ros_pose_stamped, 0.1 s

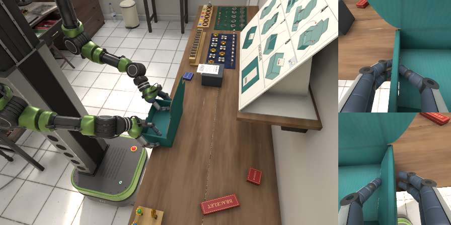R 484 -108 834, 70 -1 -72, -2 -100 0, 34, tips 0 -37 146, 12 16 146, -12 14 147. L 488 109 832, 70 9 -70, -3 -99 -15, 3, tips 0 15 143, 12 -6 146, -12 -4 146. Base. Camera 719 -549 1581, -22 62 -76, 97 23 -9
right_pose: {position: {x: 0.4835, y: -0.1082, z: 0.8344}, orientation: {x: 0.927, y: -0.008, z: 0.376, w: 0.004}}
right_gripper: {position: 0.0344}
right_thumb: {thumb_x: 0.0000, thumb_y: -0.0365, thumb_z: 0.1459}
right_index: {index_x: 0.0115, index_y: 0.0156, index_z: 0.1464}
right_middle: {middle_x: -0.0115, middle_y: 0.0144, middle_z: 0.1467}
left_pose: {position: {x: 0.4878, y: 0.1093, z: 0.8319}, orientation: {x: -0.922, y: 0.043, z: -0.379, w: 0.066}}
left_gripper: {position: 0.0029}
left_thumb: {thumb_x: 0.0000, thumb_y: 0.0150, thumb_z: 0.1434}
left_index: {index_x: 0.0115, index_y: -0.0061, index_z: 0.1462}
left_middle: {middle_x: -0.0115, middle_y: -0.0040, middle_z: 0.1459}
base: {forward: 0.0000, left: 0.0000, turn_left: 0.000}

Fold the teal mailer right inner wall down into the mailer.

right_pose: {position: {x: 0.4822, y: -0.1101, z: 0.8319}, orientation: {x: 0.925, y: -0.012, z: 0.380, w: 0.006}}
right_gripper: {position: 0.0289}
right_thumb: {thumb_x: 0.0000, thumb_y: -0.0348, thumb_z: 0.1458}
right_index: {index_x: 0.0115, index_y: 0.0106, index_z: 0.1464}
right_middle: {middle_x: -0.0115, middle_y: 0.0094, middle_z: 0.1467}
left_pose: {position: {x: 0.4876, y: 0.1096, z: 0.8321}, orientation: {x: -0.922, y: 0.044, z: -0.379, w: 0.066}}
left_gripper: {position: 0.0000}
left_thumb: {thumb_x: 0.0000, thumb_y: -0.0092, thumb_z: 0.1312}
left_index: {index_x: 0.0115, index_y: 0.0188, index_z: 0.1313}
left_middle: {middle_x: -0.0115, middle_y: 0.0169, middle_z: 0.1338}
